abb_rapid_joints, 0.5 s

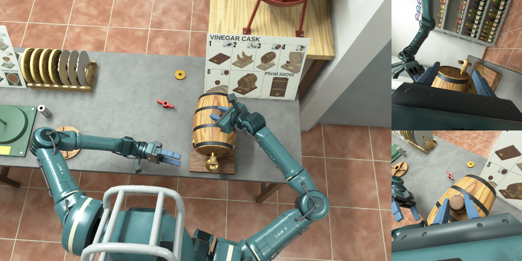R joints 99 42 -92 94 -74 49 -14, 557 -63 256, 33 63 -70, 89 -45 1, 33. L joints 89 51 -128 112 -143 -40 -60, 372 37 146, 2 -100 -1, -4 1 -100, 78. Torso joints 418. Base. Camera 59 -128 1377, 34 10 -93, 28 -96 0
T_ROB_R: MoveAbsJ [99.2,41.5,-92.2,94.2,-73.8,48.9,-13.8], vmax, fine, tool0;
T_ROB_R: g_MoveTo 33.4;
T_ROB_L: MoveAbsJ [88.7,51.2,-127.8,112.3,-143.4,-40.0,-59.5], vmax, fine, tool0;
T_ROB_L: g_MoveTo 77.7;
Set_torso [418.4];
Set_base [0.0,0.0,0.0];

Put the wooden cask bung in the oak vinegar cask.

T_ROB_R: MoveAbsJ [99.1,41.6,-92.3,94.4,-73.9,48.9,-13.7], vmax, fine, tool0;
T_ROB_R: g_MoveTo 56.0;
Set_base [0.0,-0.1,0.0];
